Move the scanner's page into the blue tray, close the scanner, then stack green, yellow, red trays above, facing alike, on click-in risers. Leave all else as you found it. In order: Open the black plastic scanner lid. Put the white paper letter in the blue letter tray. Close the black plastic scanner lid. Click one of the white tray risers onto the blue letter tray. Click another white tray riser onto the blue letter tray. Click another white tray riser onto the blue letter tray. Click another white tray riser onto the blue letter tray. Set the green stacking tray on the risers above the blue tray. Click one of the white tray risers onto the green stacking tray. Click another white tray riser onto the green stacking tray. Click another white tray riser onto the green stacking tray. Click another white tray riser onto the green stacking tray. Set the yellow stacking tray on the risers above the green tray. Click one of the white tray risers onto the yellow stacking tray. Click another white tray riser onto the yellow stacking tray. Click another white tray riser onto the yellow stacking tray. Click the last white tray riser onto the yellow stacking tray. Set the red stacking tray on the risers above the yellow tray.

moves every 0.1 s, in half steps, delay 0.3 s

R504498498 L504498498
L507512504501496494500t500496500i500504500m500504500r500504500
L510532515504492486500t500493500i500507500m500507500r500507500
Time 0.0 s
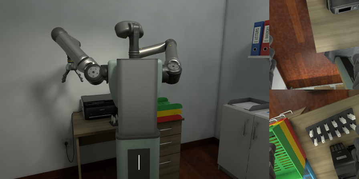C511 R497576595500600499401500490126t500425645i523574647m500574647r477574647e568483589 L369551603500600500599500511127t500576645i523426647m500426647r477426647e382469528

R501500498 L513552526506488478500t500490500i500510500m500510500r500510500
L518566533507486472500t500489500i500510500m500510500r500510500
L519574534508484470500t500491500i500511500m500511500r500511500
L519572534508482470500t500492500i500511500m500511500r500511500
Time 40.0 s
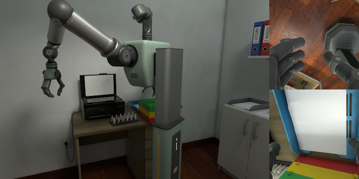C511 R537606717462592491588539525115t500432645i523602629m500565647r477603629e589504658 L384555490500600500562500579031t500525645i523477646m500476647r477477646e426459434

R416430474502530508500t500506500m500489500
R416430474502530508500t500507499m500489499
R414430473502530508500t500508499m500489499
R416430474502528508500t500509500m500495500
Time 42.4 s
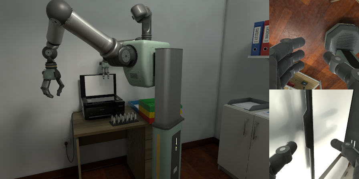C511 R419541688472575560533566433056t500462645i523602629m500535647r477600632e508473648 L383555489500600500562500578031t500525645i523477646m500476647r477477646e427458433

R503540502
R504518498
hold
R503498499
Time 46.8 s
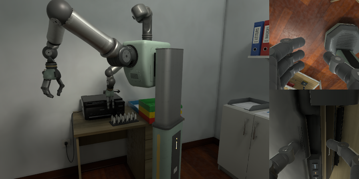C511 R437606639480586547533551421044t500467645i523603629m500528647r477602630e494498643 L384555489500600500562500578031t500525645i523477646m500476647r477477646e426459434

R511462485496502500500t500500501
R511452477496514507500t500503500m500497499
R515462467496530514500t500508498i500497503m500491497r500497502e483472481
R518488457495542520500t500502500i500499500m500499500r500500499e466478464
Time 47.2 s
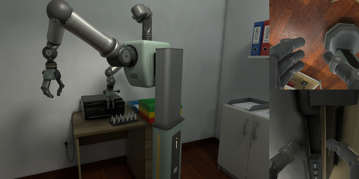C511 R437606639480586547533551421043t500467645i523603629m500527647r477602630e494498643 L383555489500600500562500578031t500525645i523477646m500476647r477477646e426459434

R517514454495550525500t500504500r500501499e453490450
R517530454495554525500t500504500i500501499e455510451
R516532456493554524500t500505500e457512450
R520536454492554525500t500503499i500503497m500495498r500499501e456516444
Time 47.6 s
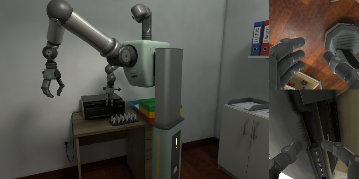C511 R439599632481586548512550415030t500472644i523602630m500519645r477600631e491492640 L383555489500600500562500579031t500525645i523477646m500476647r477477646e427458433

R518538453494554527500t500507498i500499500m500487496r500495504e459520444
R519542451494554527500t500499500i500502498m500501500r500501500e465534449
R518542453494554527500t500500501e469530450
R517542454494554527500i500507494e472540453
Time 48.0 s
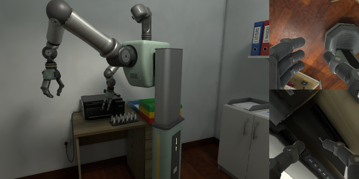C511 R442606622485585551469545416028t500475645i523600631m500521646r477602629e482494628 L383555489500600500562500578031t500525645i523477646m500476647r477477646e427458434

R516538456495552525500i500504496e481544466
R517534459494546522500i500504496
R514526469494534518500i500501499
R508514482497520510500i500501499
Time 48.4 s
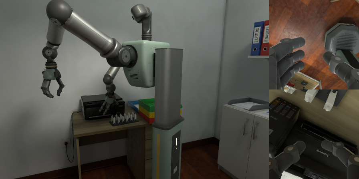C511 R446615612490584553431533435027t500476645i523599632m500521646r477602629e475501618 L383555489500600500562500578031t500525645i523477646m500476647r477477646e427459434

hold
hold
hold
hold
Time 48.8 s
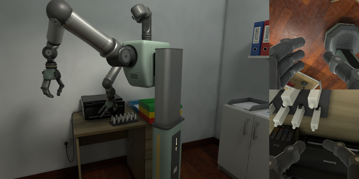C511 R448621605493585553413521455028t500476645i523603629m500522646r477603629e473508614 L383555489500600500562500578031t500525645i523477646m500476647r477477646e427458434

hold
R500498500
hold
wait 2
R506518510501502503500t500501500m500499500
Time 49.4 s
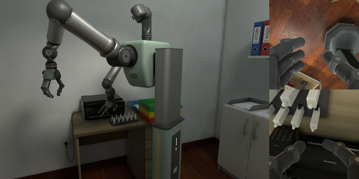C511 R448621605494585553413521455028t500476645i523602629m500522646r477603629e473508613 L383555489500600500562500578031t500525645i523477646m500476647r477477646e427458434

R509536517501504503500t500505499i500498502m500494499r500498502
R507540511500504500500t500501500i500501500m500500501r500500501
R502538504t500503499i500500501m500496499
R503536499t500499500i500501499m500502500
R506530501m500501500
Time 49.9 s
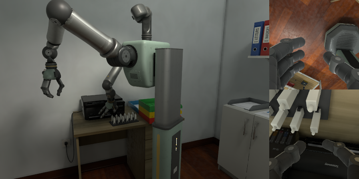C511 R448623607493585553412521456027t500477645i523602629m500521646r477603629e473511614 L383555489500600500562500579031t500525645i523477646m500476647r477477646e427458434

R506518501i500501499m500502501r500501499
hold
hold
Rr500502498
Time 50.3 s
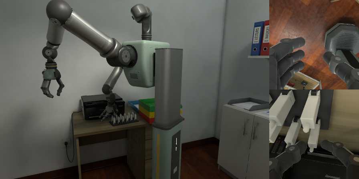C511 R449633608495585553412521457023t500478644i523602629m500519646r477601630e474517612 L383555489500600500562500578031t500525645i523477646m500476647r477477646e427458434

Rt500501500m500498500
Rt500504500m500495500
Rm500495500
Rt500504500m500495500r500502498
Rt500504501m500495500
Rt500504501m500495500
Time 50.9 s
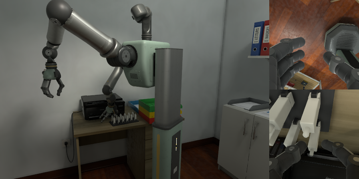C511 R449633608494585553412521457023t500479645i523603629m500519647r477601631e474518612 L383555489500600500562500578031t500525645i523477646m500476647r477477646e427458434

Rt500504500m500495500r500502498
Rt500506498i500499501m500491497
Rt500519491i500495504m500472484r500499501
Rt500530483i500494505m500457469r500496503
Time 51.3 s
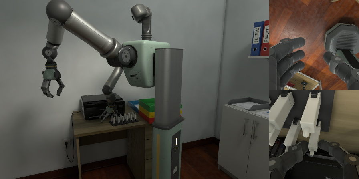C511 R449633608494585553412521457014t500483645i523603629m500514647r477601631e474518612 L383555489500600500562500578031t500525645i523477646m500476647r477477646e427458434

R503494502t500533479i500494505m500454463r500494505
R503472502i500494505r500493505
R505446503i500494505m500454463r500494505e499456513
R507420511t500531481i500493505r500494504e501434519
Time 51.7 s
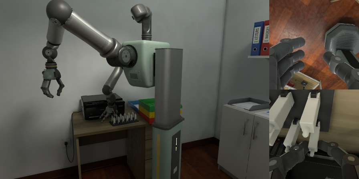C511 R449633608494585553412521457008t500486644i523599632m500511646r477599633e474518612 L383555489500600500562500579031t500525645i523477646m500476647r477477646e427458434

R509404521t500530482i500493504m500453463r500494504e502406517 Le497500501
R513402538e513394526
R515402550499502502500i500494503r500495503e523384527
R519408559t500529482i500493504m500453462e536396537
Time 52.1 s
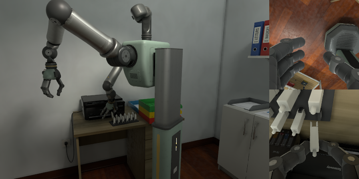C511 R449623609494585553412520457007t500488643i523592638m500512646r477591638e474509615 L383555489500600500562500578031t500525645i523477646m500476647r477477646e427458434

R520408565499502502500e549410547
R522420570499502502500i500494503r500498501e558428555
R523428580499502502500
R526448591500502504500
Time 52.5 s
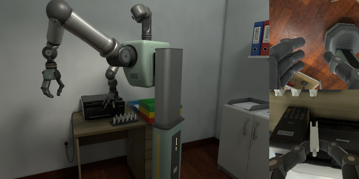C511 R452602618493585552412519458007t500488643i523585642m500512646r477586642e479486622 L383555489500600500562500578031t500525645i523477646m500476647r477477646e427458434

R528470599i500498501r500498501e581486575
R530486608498502503500e587498574
R530494608498502503500e589512570
R530496608500502504500e595528571
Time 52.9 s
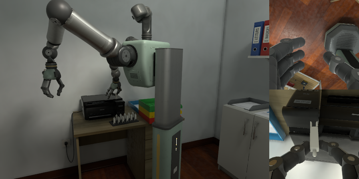C511 R456587635492585551411517458007t500488643i523579645m500512646r477584643e494472635 L383555489500600500562500578031t500525645i523477646m500476647r477477646e427458434

R531500606500502504500t500529483r500498501e596538565
R529506605500502504500e599548557
R528512604500502504500e600566551
R529516605500502504500e594570541
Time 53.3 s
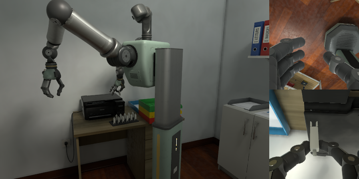C511 R462585659490586550410514459007t500488643i523578645m500512646r477582643e514474652 L383555489500600500562500579031t500525645i523477646m500476647r477477646e427458433

R531520606500502504500e581562528
R529520602500502504500e569548517
R529522602500502504500
R527524601500500504500
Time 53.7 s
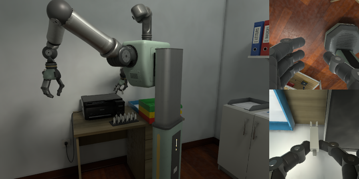C511 R468588682489586550409511461007t500488643i523578645m500512646r477581644e536487663 L383555489500600500562500579031t500525645i523477646m500476647r477477646e427459433

R528530599498500503500
R525544593498500503500
R523560585500502504500
R522570578500502504500m500452461r500499500e490550501
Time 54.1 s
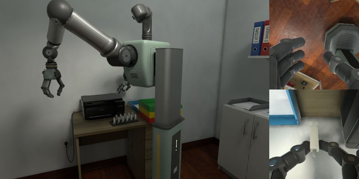C511 R474594704487586549408508462007t500488643i523578645m500512646r477581644e548495666 L383555489500600500562500579031t500525645i523477646m500476647r477477646e427458433

R520572574500500504500
R517564563500500504500
R511548545r500498501
R507526525499500502500
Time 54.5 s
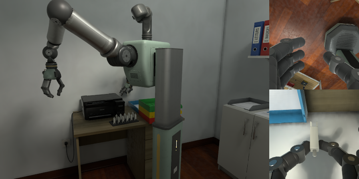C511 R479606724486587548407506463007t500488643i523578645m500512646r477580644e548503666 L383555490500600500562500578031t500525645i523477646m500476647r477477646e427459433

hold
R499496497
hold
hold
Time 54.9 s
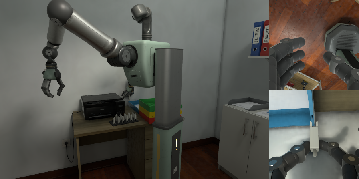C511 R482617735485587547407504463007t500488643i523578645m500512646r477579645e544511665 L383555490500600500562500578031t500525645i523477646m500476647r477477646e427459433

hold
hold
R499500497
hold
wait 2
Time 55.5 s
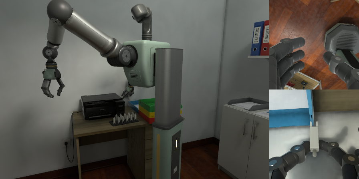C511 R482617735485587547407504463007t500488643i523578645m500512646r477578645e544511665 L383555490500600500562500578031t500525645i523477646m500476647r477477646e427459433

R508512507501500503500
R512526511500498504500
R511528509
R505522503
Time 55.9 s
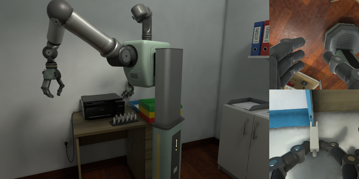C511 R481617735485587547407504463007t500488643i523578645m500512646r477578645e544511665 L383555490500600500562500578031t500525645i523477646m500476647r477477646e427459433

R501522498t500528484m500452460
R500524496
R501524498
R501524498
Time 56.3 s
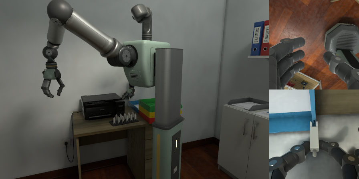C511 R483622737483586547407502462007t500488643i523578645m500512646r477578645e543515665 L384555490500600500562500578031t500525645i523477646m500476647r477477646e427459433

R503520495
Rt500530481m500453463
R504518498
hold
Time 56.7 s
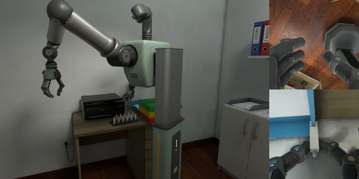C511 R483626737482586548407502463006t500488643i523578645m500512646r477578645e541518664 L384555489500600500562500578031t500525645i523477646m500476647r477477646e427458433

R502516497t500523487m500462475
R500510496t500508497m500485494
R498502496t500499500m500500501
R498502496
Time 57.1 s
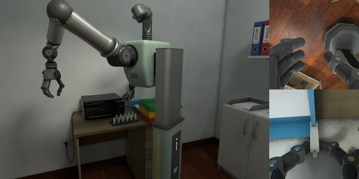C511 R483626737482586548407502463006t500488643i523578645m500512646r477578645e541519664 L383555489500600500562500578031t500525645i523477646m500476647r477477646e426458434

R499498497498500499500m500501500
R502474497t500500499
R500448493t500498500m500502499e512464507
R497430473t500492501i500508496m500508499r500508496e524452510
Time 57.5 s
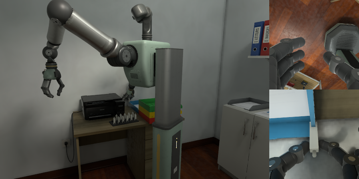C511 R482626737483586547407502463011t500485643i523578645m500513647r477578645e541518664 L383555490500600500562500579031t500525645i523477646m500476647r477477646e426459434

R493426445501500498500t500491502i500514492m500509499r500514492e533448507
R491428428502498497500t500493502i500516491m500506500r500515491
R486428420502498497500t500497501i500515490r500513491
R487434419500500496500i500512491r500512491
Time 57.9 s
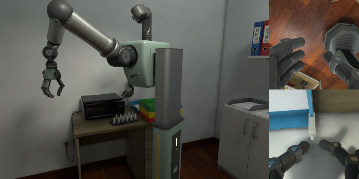C511 R481616733483587547407502463019t500482643i523581644m500518646r477582644e545511665 L383555490500600500562500579031t500525645i523477646m500476647r477477646e427459433

R485438418500500496500t500499500i500505495r500509493
R482452408502498497500i500504497r500506495e493476500
R483472402503498495500i500504496e476478498
R482486395501498494500i500503498
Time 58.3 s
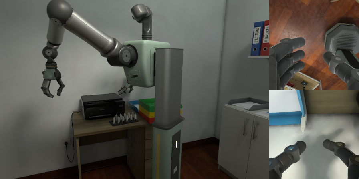C511 R479603718484586548408504462028t500477645i523597634m500522646r477596634e552502666 L384555489500600500562500579031t500525645i523477646m500476647r477477646e426458433

R479494393i500504496r500501499
R479496393500500496500
R482496395501498494500i500503497
R482496395e424490488
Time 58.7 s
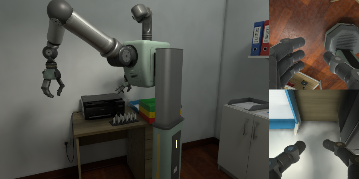C511 R474595694486586549409508460028t500476645i523599633m500522647r477602629e550498666 L383555489500600500562500578031t500525645i523477646m500476647r477477646e427458434

R482498392502498497500e400470477
R481496397503500495500e385454463
R482498395501500494500e379450450
R482508395500500496500e379456437
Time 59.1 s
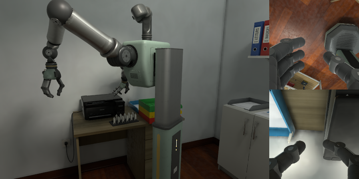C511 R469595671488586550409511459028t500476645i523602629m500522647r477602629e536497664 L383555490500600500562500578031t500525645i523477646m500476647r477477646e427458434

R481518397500498496500e385474431
R484524400500498496500e388490419
R484532400500500496500e389498408
R486548409500500496500e401518408
